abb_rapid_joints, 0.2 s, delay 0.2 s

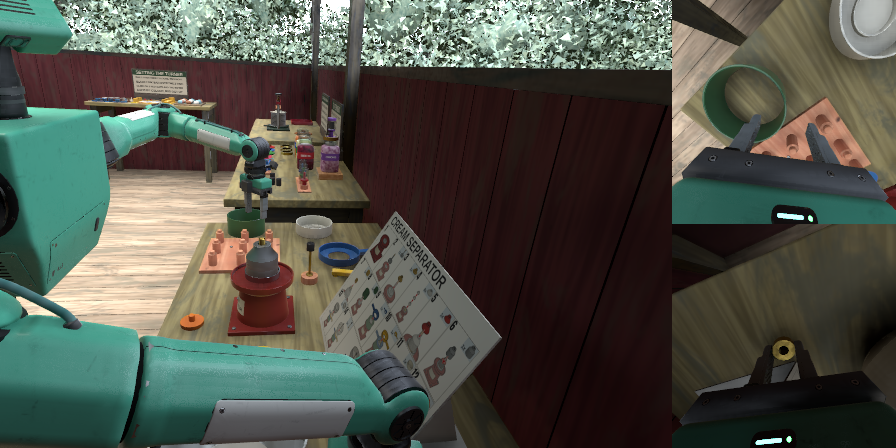R joints 100 55 -122 78 -78 68 -62, 645 -478 10, 0 0 -100, -99 16 0, 31. L joints 110 83 -117 115 89 -82 73, 462 468 78, 0 0 -100, 66 -75 -1, 67. Torso joints 495. Base. Camera 532 -791 537, 15 92 -37, 99 -13 6
T_ROB_R: MoveAbsJ [100.1,55.4,-122.3,77.7,-78.4,68.0,-62.5], vmax, fine, tool0;
T_ROB_R: g_MoveTo 30.8;
T_ROB_L: MoveAbsJ [110.0,82.7,-117.2,115.3,89.0,-82.4,73.2], vmax, fine, tool0;
T_ROB_L: g_MoveTo 66.9;
Set_torso [495.4];
Set_base [0.0,0.0,0.0];

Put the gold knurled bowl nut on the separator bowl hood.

T_ROB_R: MoveAbsJ [107.9,56.2,-121.6,83.2,-77.8,75.1,-67.8], vmax, fine, tool0;
T_ROB_R: g_MoveTo 0.2;
